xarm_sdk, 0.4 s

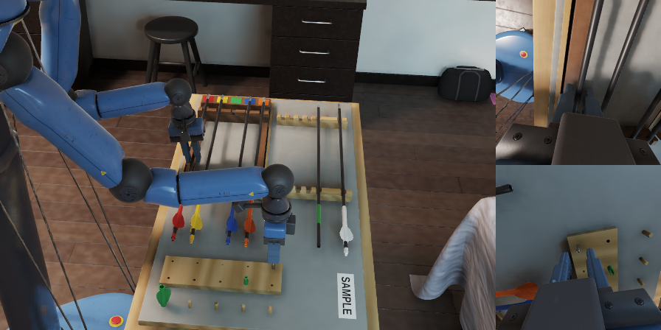R 605 -135 83, 0 0 -100, 0 -100 0, 26. L 349 265 53, 15 1 -99, 99 0 15, 19. Base. Camera 626 -1285 1229, -6 79 -61, 100 9 1
right.set_servo_cartesian([605.1, -134.8, 83.1, -180.0, -0.1, 0.2])
right.set_gripper_position(237)
left.set_servo_cartesian([348.7, 264.8, 53.5, 171.3, -0.8, 90.3])
left.set_gripper_position(169)
base.move(0.0, 0.0, 0.0)

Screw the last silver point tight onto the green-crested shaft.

right.set_servo_cartesian([605.1, -134.9, 83.1, -179.9, -0.1, 0.2])
left.set_servo_cartesian([348.3, 264.3, 70.3, 171.2, -0.8, 90.1])
base.move(-0.1, 0.0, 0.0)
